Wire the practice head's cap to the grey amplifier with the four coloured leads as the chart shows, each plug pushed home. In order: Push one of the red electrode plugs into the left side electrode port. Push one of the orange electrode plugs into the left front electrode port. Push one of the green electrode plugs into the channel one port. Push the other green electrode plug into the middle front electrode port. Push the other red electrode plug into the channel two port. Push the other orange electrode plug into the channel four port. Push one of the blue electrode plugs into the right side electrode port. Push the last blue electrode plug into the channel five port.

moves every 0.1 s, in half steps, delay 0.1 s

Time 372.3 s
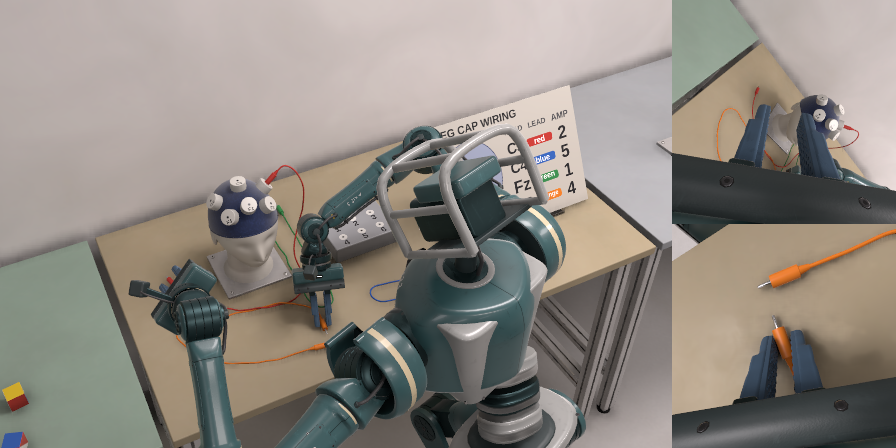C541 R481837554506587450401499486011e539762612 L420748500460542581557442558027e457780407

hold
hold
hold
hold
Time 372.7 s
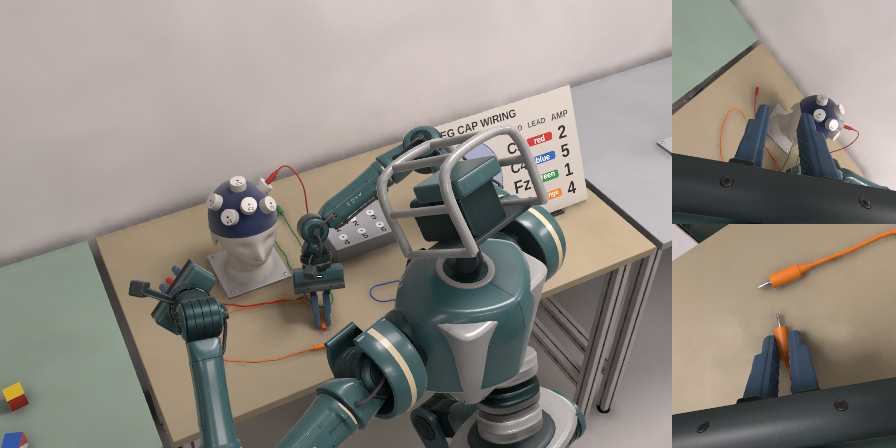C541 R481837554506587450401499486011e539762612 L420748500460542581557442558027e457780407

hold
hold
hold
R500464500500506497500
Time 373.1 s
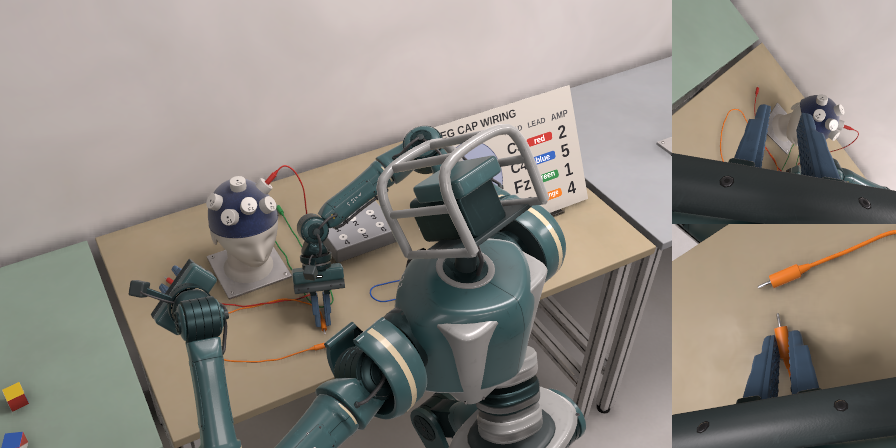C541 R481837554506587450401499486011e539762612 L420748500460542581557442558027e457780407

R500428500501514496500
R499420501504524493500
R500438503502532489500
R496448504501536487500
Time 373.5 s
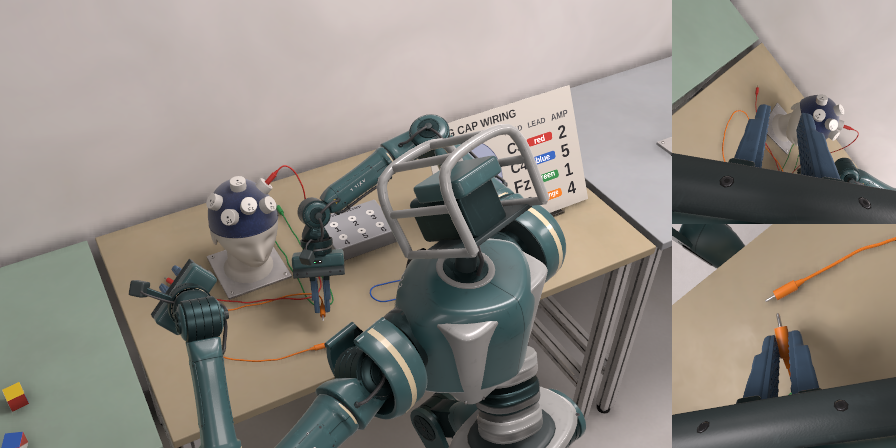C541 R481823554503587451400505503011e543753612 L420748500460542581557442558027e457780407

R496450504501536487500e518454495
R499450504501536487500
R499450504500536486500
R497450506500536486500
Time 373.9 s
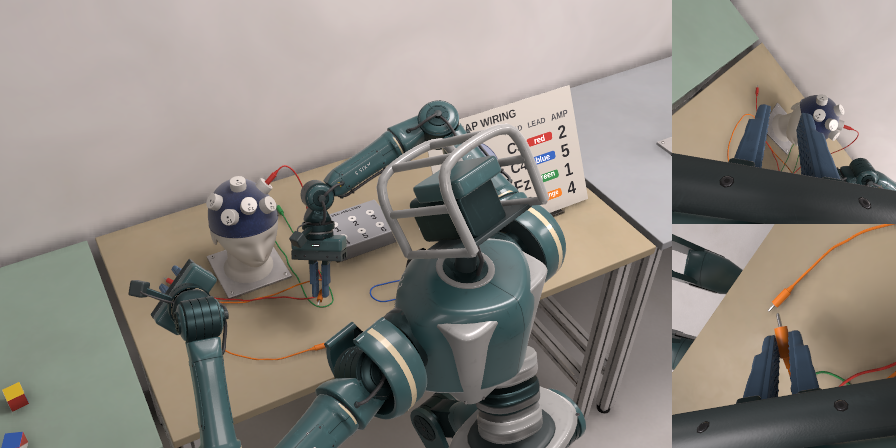C541 R480814555498587451404513526011e546746611 L420748500460542581557442558027e457780407

R497450506500536486500
R497450506500536486500
R499448507500536486500
R497448509498536487500
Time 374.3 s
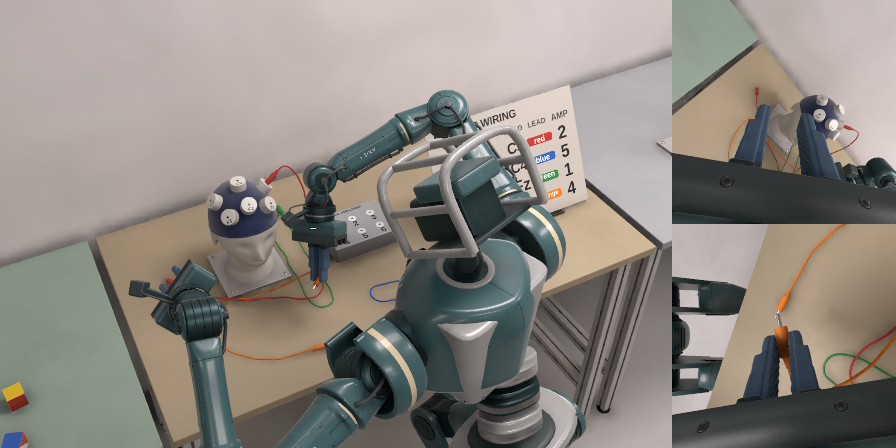C541 R480801556494587451419524553011e551736609 L420748500460542581557442558027e457780407

R497448506497536486500e519462485
R496448507497536483500
R496448507497536483500
R497448509498536485500
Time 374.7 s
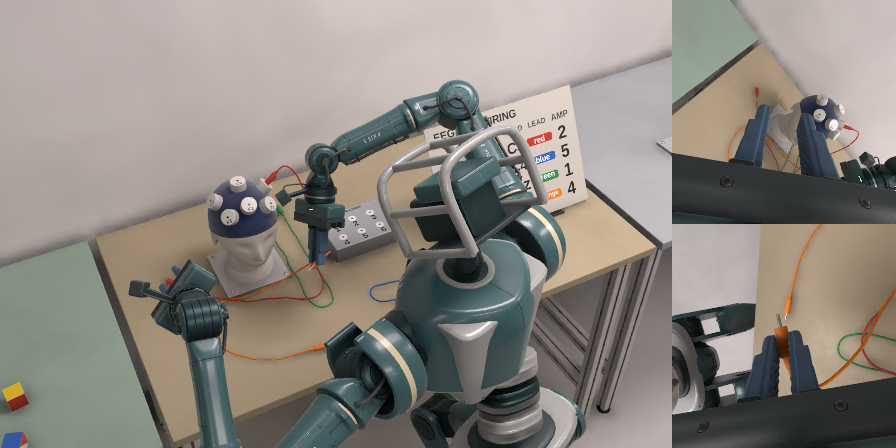C541 R479791558491587451436532570011e554731607 L420748500460542581557442558027e457780407

R499450510497534483500
R498450514497534483500
R495450517497534483500
R494452524495534482500
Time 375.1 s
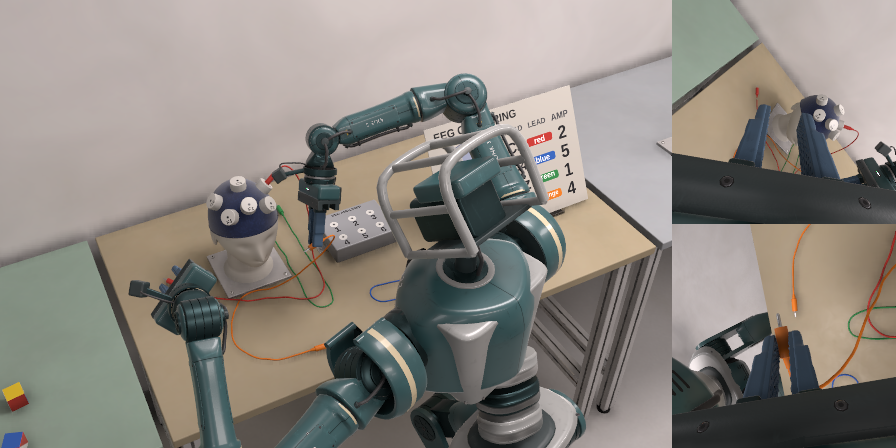C541 R479781560488587451460541582011e557725604 L420748500460542581557442558027e457780407

R494458530495534482500e504480484
R490464537495534482500
R490466540497534480500
R490472546495534479500
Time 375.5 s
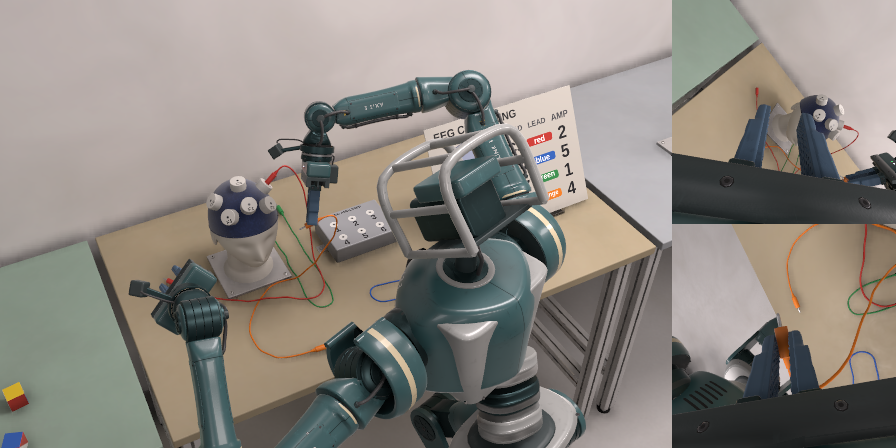C541 R477772567488586451487548587011e558721601 L420748500460542581557442558027e457780407

R489476547495532479500
R487480549495532479500
R486484550495532479500
R485488551495532479500e476516502
